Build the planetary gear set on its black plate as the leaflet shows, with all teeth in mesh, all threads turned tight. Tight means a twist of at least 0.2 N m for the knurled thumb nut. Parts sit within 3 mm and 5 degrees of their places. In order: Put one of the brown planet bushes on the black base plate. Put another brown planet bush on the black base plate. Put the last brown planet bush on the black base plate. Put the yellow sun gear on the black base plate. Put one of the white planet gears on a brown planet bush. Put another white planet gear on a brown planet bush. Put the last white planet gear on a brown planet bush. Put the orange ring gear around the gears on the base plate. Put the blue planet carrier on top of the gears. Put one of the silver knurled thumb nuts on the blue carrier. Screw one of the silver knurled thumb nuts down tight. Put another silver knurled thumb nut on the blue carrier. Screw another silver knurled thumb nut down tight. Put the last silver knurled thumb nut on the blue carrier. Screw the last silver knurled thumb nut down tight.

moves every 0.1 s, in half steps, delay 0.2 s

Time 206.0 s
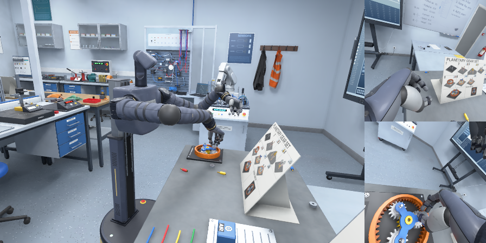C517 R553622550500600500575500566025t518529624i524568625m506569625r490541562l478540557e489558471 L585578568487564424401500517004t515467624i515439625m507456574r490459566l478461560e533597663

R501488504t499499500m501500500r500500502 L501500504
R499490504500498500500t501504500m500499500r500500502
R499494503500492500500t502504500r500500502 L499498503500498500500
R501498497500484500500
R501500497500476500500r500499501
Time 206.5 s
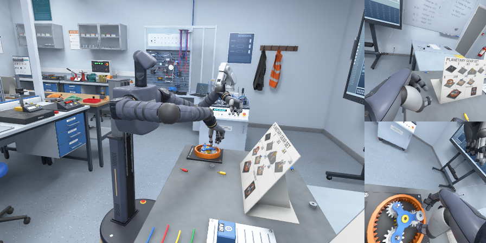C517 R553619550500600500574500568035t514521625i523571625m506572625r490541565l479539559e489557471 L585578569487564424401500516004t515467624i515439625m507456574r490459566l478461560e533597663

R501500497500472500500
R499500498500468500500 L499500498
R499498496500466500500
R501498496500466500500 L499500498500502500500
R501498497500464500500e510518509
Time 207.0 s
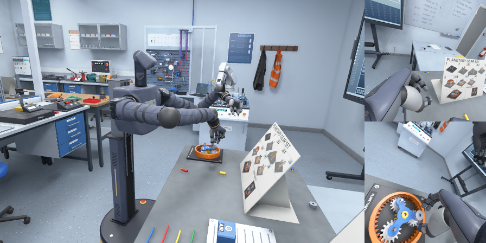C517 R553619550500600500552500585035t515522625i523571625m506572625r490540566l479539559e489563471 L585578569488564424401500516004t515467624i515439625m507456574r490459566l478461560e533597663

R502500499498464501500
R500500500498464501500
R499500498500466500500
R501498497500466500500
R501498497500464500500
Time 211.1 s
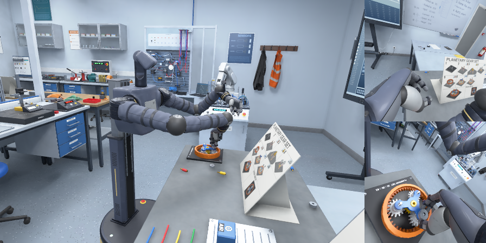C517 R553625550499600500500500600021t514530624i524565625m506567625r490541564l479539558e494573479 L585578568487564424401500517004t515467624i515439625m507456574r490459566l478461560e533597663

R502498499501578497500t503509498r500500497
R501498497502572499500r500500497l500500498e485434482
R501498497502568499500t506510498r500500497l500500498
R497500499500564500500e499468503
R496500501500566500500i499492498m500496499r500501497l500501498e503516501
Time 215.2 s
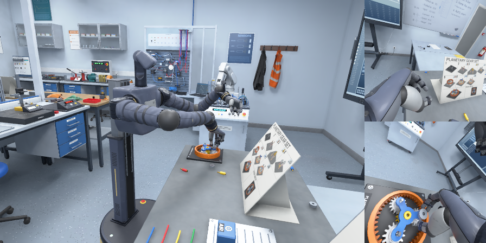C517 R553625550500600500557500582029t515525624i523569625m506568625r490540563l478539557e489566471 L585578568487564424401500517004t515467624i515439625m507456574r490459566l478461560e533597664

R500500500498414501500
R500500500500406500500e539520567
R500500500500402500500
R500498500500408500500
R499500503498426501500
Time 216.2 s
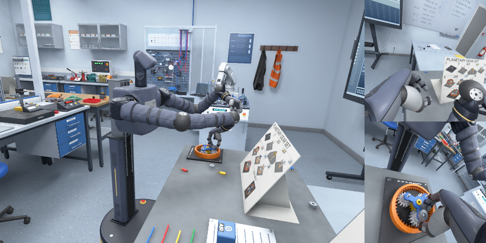C517 R553624550500600501434500575029t515525624i523569625m506569625r490540565l478539559e503574500 L585578569487564424401500517004t515467624i515439625m507456574r490459566l478461560e533597663

Rt500505500i500496500m500496500
R500500500500506500500
R500500500500514500500i500496500m500496500e496494484
R500500500500528500500t500501500i500501500m500499500
R501500497500544500500t500506499i500499500m500498499r500501499l500500499
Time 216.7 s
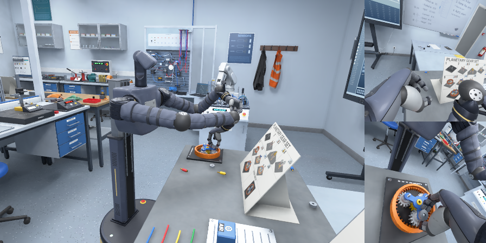C517 R553624550500600500437500578023t515528624i523566625m506567625r490540566l479539560e502573498 L585578569487564424401500517004t515467624i515439625m507456574r490459566l478461560e533597663

R501502497502568499500t501510497i500497499m500495498r500500497l500500497
R499500498502588499500t501512497i499495499m500494498e458498409
R497500499502596499500t502511497i499493498m499492497r500500497l501500497
R499498498502596499500r500500497l501501498
R500498500502588499500t506510497l501501498e468450448
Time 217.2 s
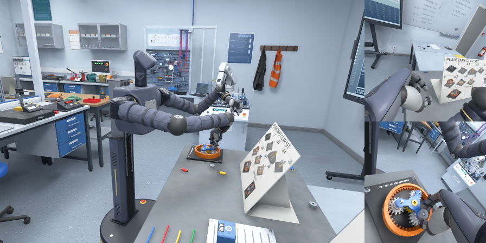C517 R553625550500600500492500600020t513531624i524565625m507567625r490540563l479539557e494573479 L585578568487564424401500517004t515467624i515439625m507456574r490459566l478461560e533597664

R499500498502578499500t507510498m500493498r500500497l500500498
R499500498501572497500e489430487
R501500497499568498500r500501497l500500498
R497500499500564500500e498474501
R496500501500566500500t507511497m500495498r500501498l500501498e501526497
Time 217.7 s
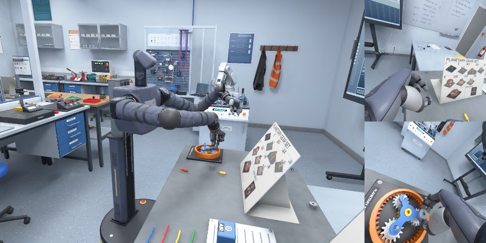C517 R553625550500600500564500577019t512531624i524566625m506564625r490540559l479540554e489557472 L585578569487564424401500517004t515467624i515439625m507456574r490459566l478461560e533597663

R500500500500578500500e508564504
R501500497500588500500
R502498499502594499500r500501499l500501499
R502498499500598500500
R501498502500598500500
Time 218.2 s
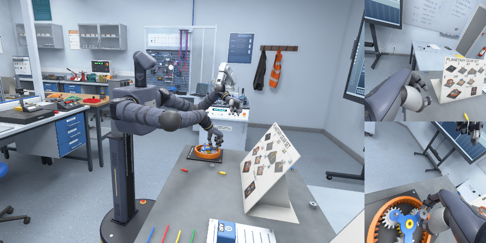C517 R553625550500600500599500515020t515531624i524566625m506564625r490541557l478541552e493566476 L585578568487564424401500517004t515467624i515439625m507456574r490459566l478461560e533597663

R501498504500598500500t506511497i498492498m500499500r499502499e540504581
R502498506500598500500e538500588 Le498498501
R503500509500594500500t510511497m500499500
R505498509500576500500t512512497i499495499m500499500 L501502504
R506498504498554501500
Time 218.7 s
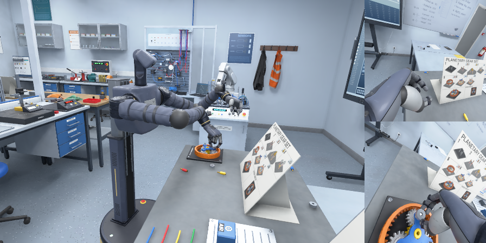C517 R552625549501600501571500430017t511531624i523564625m506560624r490543556l478542551e502569496 L585578568487564425401500517004t515467624i515439625m507456574r490459566l478461560e533597663

R505500502500528500500
Rt509512497 L501502497
Ri499495498
hold
R502500499t508512497m500499499 L502500499
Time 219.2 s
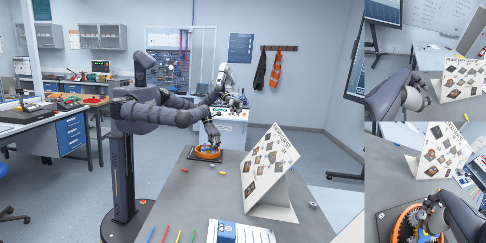C517 R552624550501600500545500410019t513529624i523565625m506561624r490543556l478542551e504571502 L585578569487564424401500517004t515467624i515439625m507456574r490459566l478461560e532597664

hold
hold
hold
R504500499500496500500t506509498i499496499
R506500500500488500500t502503500i500498500
R506500500501474502500t500499500i500501500m500501500
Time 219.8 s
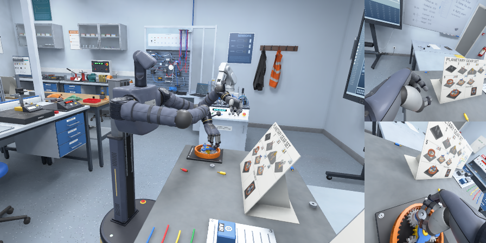C517 R552624550501600500545500411019t514529624i523565625m506561624r490543556l478542551e504571502 L585578568487564424401500517004t515467624i515439625m507456574r490459566l478461560e533597663

R504502499501458502500t500498500i500502500m500502500
R502502499501434502500t501498499i500504500m500504500
R500502500498412501500i500502500e476476428
R500500500500402500500 Le500500500
R497500499501402502500i500499500
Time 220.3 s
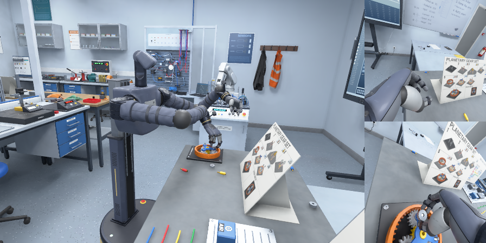C517 R553625550500600500578500437026t514525624i523568625m506564624r490543556l478542551e500568490 L585578569487564424401500517004t515467624i515439625m507456574r490459566l478461560e533598663

R497500499501402502500t500499500m500501500r500499502l500499501
R498502501501402502500
R500500500502408499500i500501500m500502501l500499501
R500500500502414499500r500500502l501500501e475486466 Le500500500
R498500501502420499500l501500502
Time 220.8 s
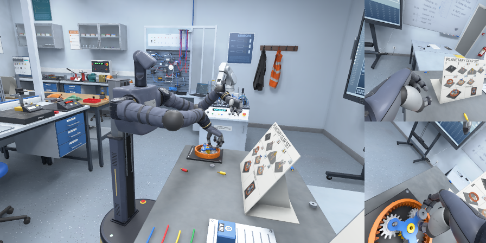C517 R553625550500600499597500524028t514525624i523568625m506566624r490542557l478541552e490566473 L585578568487564424401500517004t515467624i515439625m507456574r490459566l478461560e533597663

R500498500502426499500i500499500r500500502
R502500499501428502500r500499501
R502498499501428502500l500499501
R500500500502426499500e513528519
R500500500500422500500
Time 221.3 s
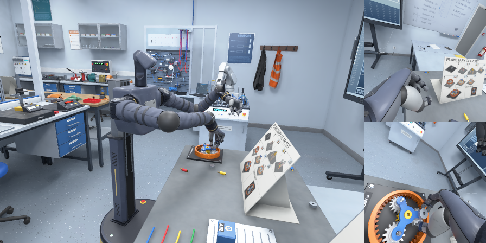C517 R553625550500600499556501583029t514524624i523569625m506568625r490542560l478541554e489568471 L585578568487564424401500517004t515467624i515439625m507456574r490459566l478461560e533597663

R500500500500414500500
R500500500500406500500
R500500500500402500500e544506586
R500500500498408501500
R498500501497426499500
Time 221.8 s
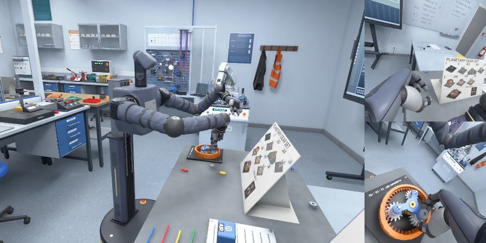C517 R553625550500600501478499598029t514524624i523568625m506568625r490541560l478540554e498574487 L585578568487564424401500517004t515467624i515439625m507456574r490459566l478461560e533597663

R498498501497450499500
R499498498498476501500i500501500r500500502l501500502
Rm500501500r500499504l501500504
Ri501501500r500499505
R500500500499500498500r500499503
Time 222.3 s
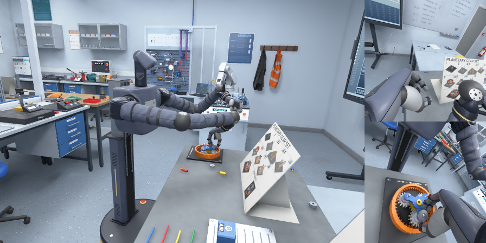C517 R553624550500600501434499575029t514524624i523568625m506568625r490541561l478540555e503574500 L585578568487564424401500517004t515467624i515439625m507456574r490459566l478461560e533597663

R500500500r500500502l500500501
Rl500499501
R500500500500502500500t501504500i500496500m500496500r500500501
R500500500500506500500
R500500500500514500500i500496500m500496500
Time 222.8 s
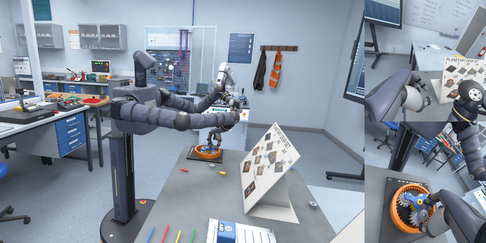C517 R553625550500600500435500576028t514525624i524568625m506568625r490540566l478539559e503574500 L585578568487564424401500517004t515467624i515439625m507456574r490459566l478461560e533597663

R500500500500528500500t500503500i500497500m500501500
R499500498500548500500t500501500i499500500m500499500e480502444
R501502497500572500500t501505499i499498499m500497499r500500499l501501499
R501500497502590499500t501509497i499495498m500494498r500500497l501500497e459496411
R499500498502596499500t501510497l501500497
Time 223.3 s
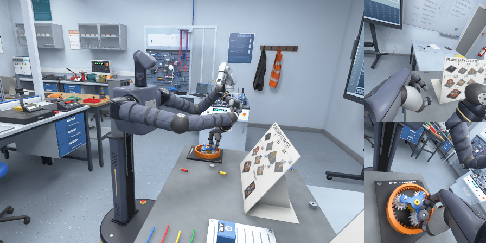C517 R553625550500600499467501594023t515529624i524565625m506567625r490540566l479539559e499574488 L585578568487564424401500517004t515467624i515439625m507456574r490459566l478461560e533597663

R499500498502594499500i499494499m500494498r500500497l501500497e456472427
R502498499501586497500t502508498r500500497l501501497e468446448
R503500497501578497500
R501500497502572499500t504508499r500500497l500500498
R501498497502566499500l500500498
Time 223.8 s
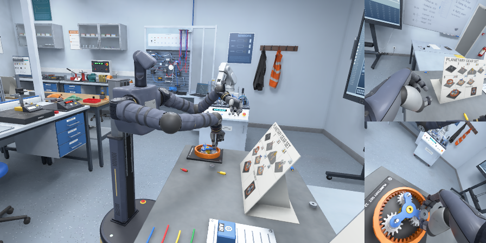C517 R553625550500600500548500588020t512530623i524565625m506566625r490540561l479540554e490564472 L585578569487564424401500517004t515467624i515439625m507456574r490459566l478461560e533597663

R497500499500564500500t506508498r500501497e497476499
R499500498500568500500t504506498m500496498l500501498e503518501
R501500497500578500500t504507498m500495498
R503500497499586498500t504508498m499494498r500501499l500501499
R501500497499592498500l500501499
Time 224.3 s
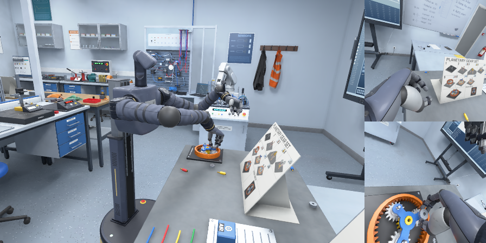C517 R553625551500600501592500539021t515530623i524565626m507566625r490541557l479541552e490561472 L585578569487564424401500517004t515467624i515439625m507456574r490459566l478461560e533597663

R500498500500596500500t502509498i498493498r499501499
R501498502500598500500t503511497i498491497r499501499e542508574
R501500504500598500500t505511497i498490497m501499500r499501499
R502500506500598500500t507511498i499492498m501498500r500501499e537512584
R502498506500594500500t510511498
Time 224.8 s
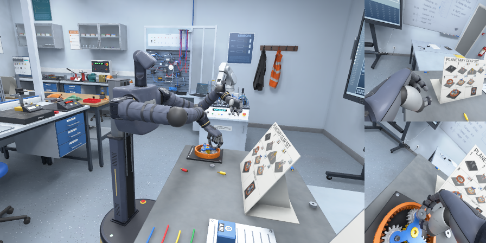C517 R553625549501600501588500452017t510530623i523564625m506561623r490542556l478542551e499564488 L585578568487564424401500517004t515467624i515439625m507456574r490459566l478461560e533597663

R502498506500576500500r500501500 L501500504
R504500505501552502500t511512497i499494498e513508548
R504500505501528502500
R505500502t512509498i499495499 L501500497
hold
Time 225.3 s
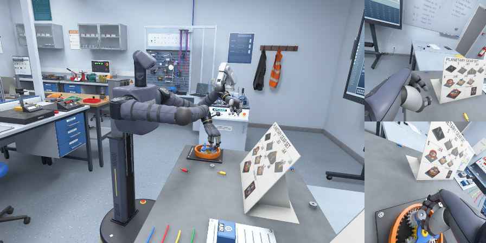C517 R552624550500600500545500411018t512529624i524564625m506560624r490543556l478542551e504567503 L585578569487564424401500517004t515467624i515439625m507456574r490459566l478461560e532597664

Rm500499500
R500500500500500500500 L502502499
hold
hold
hold
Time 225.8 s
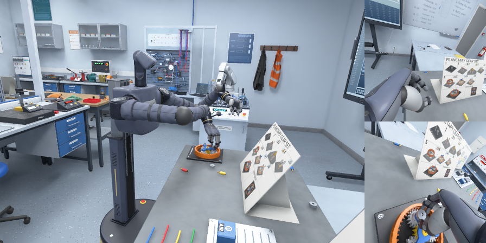C517 R552624550501600499544499410019t514528624i524564626m506561624r490543556l478542551e504567503 L585578568487564424401500517004t515467624i515439625m507456574r490459566l478461560e533597663

R500500500500500500500
hold
hold
hold
R500500500500500500500
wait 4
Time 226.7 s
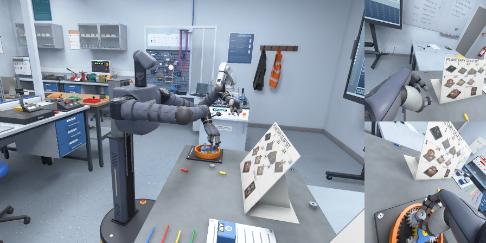C517 R552624550501600499545499410019t515528624i524564626m506561624r490543556l478542551e504567503 L585578568487564424401500517004t515467624i515439625m507456574r490459566l478461560e533597663

R504500501503496501500t503505499i499497499
R506502500503488501500t499500500i500499500m500499500
R504502501502474499500t500499500i500502500m500502500
R504502501500458500500t501498500i500503500m500503500
R502502499500434500500t501497500i500505500m500505500
R500500500500414500500e473478427
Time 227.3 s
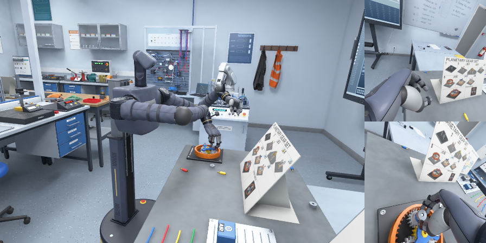C517 R553625550500600500561500421024t514526624i524566626m506563624r490543556l478542551e503566498 L585578568487564424401500517004t515467624i515439625m507456574r490459566l478461560e533597663

R497500499498404501500t501498500
R497500499498402501500t501500500m500503500r500498503l500499503
R497500499501402502500r500497504e460492425
R498500501501404502500m500502501r500498506l501498506 Le497496503
R498502501502410499500l500499503e468496452
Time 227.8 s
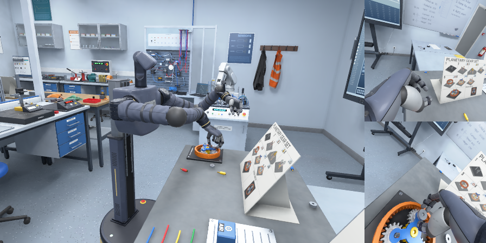C517 R553625550500600499600500498030t515524624i524570626m506568624r490541559l478541553e494562479 L585578568487564424401500517004t515467624i515439625m507456574r490459566l478461560e532597663

R497502499502418499500l500500502e475486466
R501498497502424499500r500500502l500500502
R502500499501428502500r500500502
R500500500501432502500r500500502
R500500500502432499500r500500502l501500502
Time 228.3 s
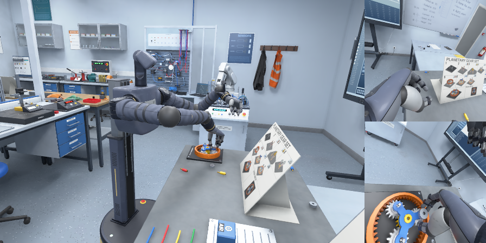C517 R553625550500600499573501568030t515524624i524570626m506569625r490540564l478539558e489561471 L585578568487564424401500517004t515467624i515439625m507456574r490459566l478461560e532597664

R501500497500430500500i500499500e509540512
R500500500500426500500
R501500502500416500500e529534545
R500500500498408501500
R500500500498404501500
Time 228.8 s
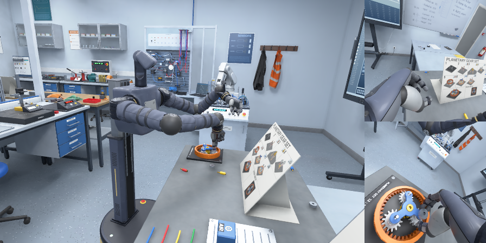C517 R553625550500600500511500599030t515524624i524569626m506569626r490540566l479539559e493571477 L585578568487564424401500517004t515467624i515439625m507456574r490459566l478461560e533597663

R500500500500404500500
R498500501500420500500e535494585
R498500501498442501500
R500498500497468499500
hold
